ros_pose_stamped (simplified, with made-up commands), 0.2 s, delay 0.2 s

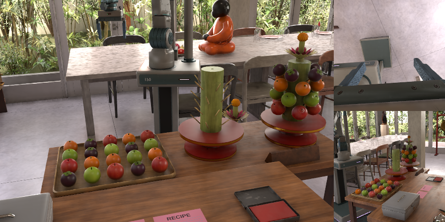R 283 -214 369, 0 0 -100, 0 -100 0, 110. Base. Camera 1836 184 590, -93 -8 -37, -8 100 -2
pose: {position: {x: 0.2827, y: -0.2140, z: 0.3687}, orientation: {x: -1.000, y: 0.000, z: 0.000, w: 0.000}}
gripper: {position: 0.1100}
base: {forward: 0.0000, left: 0.0000, turn_left: 0.000}

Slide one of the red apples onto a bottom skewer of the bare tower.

base: {forward: 0.0094, left: 0.0000, turn_left: 0.000}
